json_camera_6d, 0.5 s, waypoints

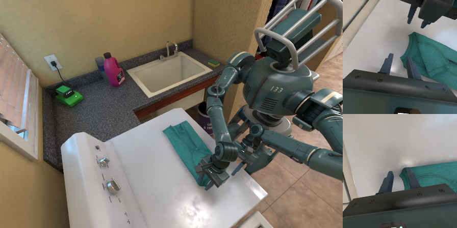R 138 291 667, -25 77 59, -57 -61 55, 36. L 261 247 709, -51 82 25, -64 -56 53, 36. Base. Camera 1686, -8 -70 -71
{"right": {"position": [0.138, 0.291, 0.667], "rotation": [-0.782, 0.203, -0.589, -0.572, -0.608, 0.551], "gripper": 0.036}, "left": {"position": [0.261, 0.247, 0.709], "rotation": [-0.575, -0.108, -0.811, -0.640, -0.558, 0.528], "gripper": 0.036}, "base": [0.000, 0.000, 0.000]}

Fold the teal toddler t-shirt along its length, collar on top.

{"right": {"position": [0.135, 0.311, 0.704], "rotation": [-0.791, 0.173, -0.586, -0.546, -0.632, 0.550], "gripper": 0.036}, "left": {"position": [0.252, 0.253, 0.749], "rotation": [-0.554, -0.123, -0.823, -0.634, -0.578, 0.513], "gripper": 0.036}, "base": [0.000, 0.000, 0.000]}
